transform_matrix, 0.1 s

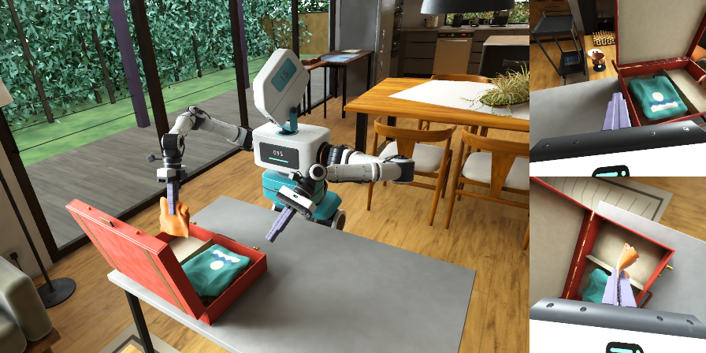R 621 -162 983, 29 10 -95, -91 -27 -31, 4. L 573 251 985, 77 -22 -60, -16 -98 15, 0. Base. Camera 1317 820 1672, -71 -55 -45, -58 81 -7
right matrix: 0.287 -0.912 0.292 0.621 -0.958 -0.270 0.096 -0.162 -0.008 -0.307 -0.952 0.983; gripper: 0.004
left matrix: 0.621 -0.160 0.767 0.573 0.019 -0.976 -0.219 0.251 0.784 0.150 -0.603 0.985; gripper: 0.000
base: 0.000 0.000 0.000

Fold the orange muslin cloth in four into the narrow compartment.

right matrix: 0.211 -0.920 0.330 0.646 -0.977 -0.191 0.094 -0.168 -0.023 -0.342 -0.939 0.980
left matrix: 0.586 -0.158 0.795 0.587 0.021 -0.977 -0.210 0.251 0.810 0.140 -0.570 0.987; gripper: 0.002
